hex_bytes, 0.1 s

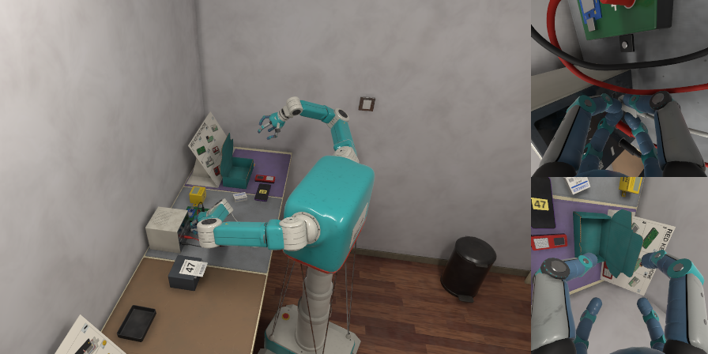R 14 929 1685, -64 74 22, -47 -60 65, 69, tips 0 -42 123, 41 0 123, 0 41 123, -41 0 123. L -319 1259 1321, -71 69 14, 65 56 51, 6, tips 0 15 122, 6 0 118, 0 -4 117, -18 0 122. Base. Camera 1319, 1 59 81, 100 -2 0

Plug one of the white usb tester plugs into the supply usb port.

8008008008008008007288008008008008008008008008008008008008097F4808800800800FFF800800800800800800800800800800800800800800800
